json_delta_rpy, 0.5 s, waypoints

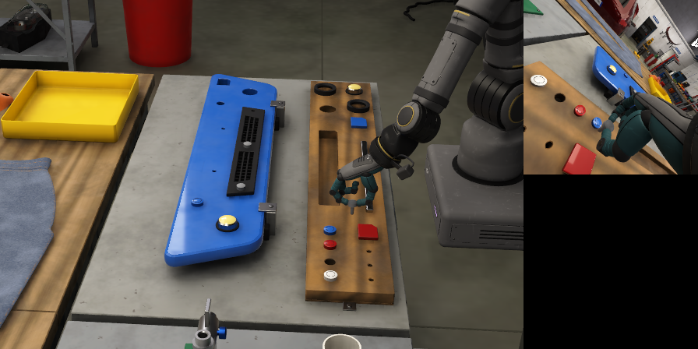R 345 152 71, 0 0 -100, 98 -17 0, 6, tips 15 25 90, 15 51 92, 5 37 55. Base. Camera 453 1587 969, 4 -86 -50, -100 -6 2

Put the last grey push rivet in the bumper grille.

{"arm": {"position": {"x": 86.7, "y": -115.0, "z": 2.4}, "rotation": {"roll": 0.1, "pitch": 0.1, "yaw": 1.1}, "grip": 0.00, "thumb": {"thumb_x": -0.2, "thumb_y": 3.1, "thumb_z": -0.9}, "index": {"index_x": 0.5, "index_y": -3.7, "index_z": -1.4}, "middle": {"middle_x": 0.0, "middle_y": 0.0, "middle_z": -0.5}}, "base": {"forward": 0.1, "left": 0.1, "turn_left": 0.0}}
